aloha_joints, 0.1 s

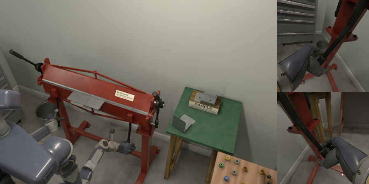R joints 20 9 -28 69 -51 -47 137, 566 -284 539, 71 9 -70, 9 -100 -3, 40, tips 15 19 124, 21 74 125, 4 75 125, -12 74 122, -28 76 109. L joints 23 8 -32 69 -52 -49 139, 561 288 539, 72 -7 -69, -7 -100 3, 40, tips 15 -19 124, 21 -74 126, 4 -74 126, -12 -75 121, -27 -77 109. Torso joints 407. Base. Camera -283 -731 1945, 66 29 -69, 41 -91 0
[0.402, 0.140, -0.555, 1.206, -0.902, -0.847, 2.428, 0.42, 0.015, -0.019, 0.124, 0.021, -0.074, 0.126, 0.004, -0.074, 0.126, -0.012, -0.075, 0.121, -0.027, -0.077, 0.109, 0.347, 0.150, -0.492, 1.199, -0.883, -0.827, 2.386, 0.42, 0.015, 0.019, 0.124, 0.021, 0.074, 0.125, 0.004, 0.075, 0.125, -0.012, 0.074, 0.122, -0.028, 0.076, 0.109, 0.407, 0.000, 0.000, 0.000]

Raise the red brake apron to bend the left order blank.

[0.390, 0.164, -0.558, 1.168, -0.904, -0.843, 2.455, 0.31, 0.015, -0.024, 0.125, 0.021, -0.068, 0.126, 0.004, -0.068, 0.126, -0.012, -0.071, 0.121, -0.027, -0.071, 0.109, 0.335, 0.174, -0.495, 1.157, -0.887, -0.823, 2.415, 0.32, 0.015, 0.024, 0.124, 0.021, 0.069, 0.125, 0.004, 0.070, 0.125, -0.012, 0.069, 0.122, -0.027, 0.070, 0.109, 0.407, 0.000, 0.000, 0.000]
